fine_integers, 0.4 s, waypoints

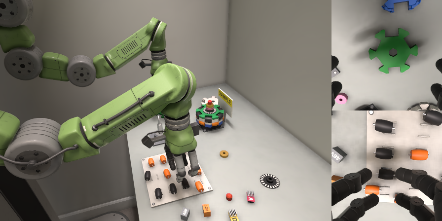R 424 -218 74, 0 0 -100, 0 100 0, 28, tips 18 -25 146, 18 19 145, -18 19 145, -18 -19 145. L 516 189 110, 1 -1 -100, 64 77 0, 121, tips 18 69 146, 18 -68 147, -18 -68 147, -18 69 147. Base. Camera 285 -613 513, 24 83 -51, 94 -33 -10
42414,-21817,7408,-9,31408,-65,2789,1842,-2530,14583,1842,1859,14522,-1842,1859,14522,-1842,-1860,14521,51592,18903,10980,10579,29499,-98,12111,1842,6881,14643,1842,-6831,14686,-1842,-6830,14687,-1842,6873,14686,0,0,0

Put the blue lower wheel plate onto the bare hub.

42416,-21831,7397,-7,31409,-69,3261,1842,-2395,14552,1842,2424,14657,-1842,2424,14657,-1842,-2424,14656,49696,20907,9764,2151,31311,-90,12144,1842,6897,14705,1842,-6867,14676,-1842,-6867,14676,-1842,6925,14674,-4,-8,3
